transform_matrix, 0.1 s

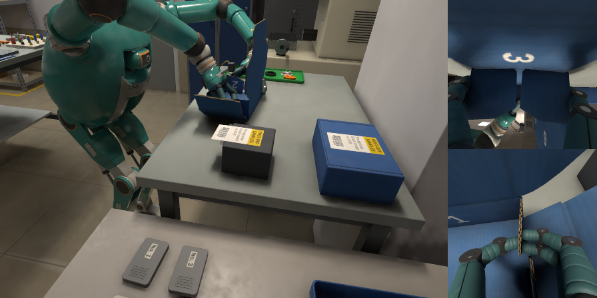R 580 -113 884, 61 -2 -79, -2 -100 0, 0, tips 0 -10 129, 12 6 130, -12 5 131. L 550 87 882, 2 -85 -53, 100 2 1, 126, tips 0 75 143, 12 -84 140, -12 -86 138. Base. Camera 822 -882 1246, -28 79 -54, 93 35 3
right matrix: 0.789 -0.024 0.614 0.580 -0.018 -1.000 -0.017 -0.113 0.615 0.003 -0.789 0.884; gripper: 0.000; thumb: 0.000 -0.010 0.129; index: 0.012 0.006 0.130; middle: -0.012 0.005 0.131
left matrix: -0.008 1.000 0.023 0.550 0.533 0.024 -0.846 0.087 -0.846 0.005 -0.533 0.882; gripper: 0.126; thumb: 0.000 0.075 0.143; index: 0.012 -0.084 0.140; middle: -0.012 -0.086 0.138
base: 0.000 0.000 0.000

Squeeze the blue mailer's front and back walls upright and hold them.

right matrix: 0.789 -0.018 0.614 0.580 -0.013 -1.000 -0.013 -0.112 0.615 0.002 -0.789 0.884; thumb: 0.000 -0.001 0.123; index: 0.012 -0.003 0.125; middle: -0.012 0.000 0.128
left matrix: -0.009 1.000 0.029 0.553 0.533 0.029 -0.846 0.087 -0.846 0.008 -0.533 0.881; thumb: 0.000 0.063 0.148; index: 0.012 -0.061 0.149; middle: -0.012 -0.082 0.141
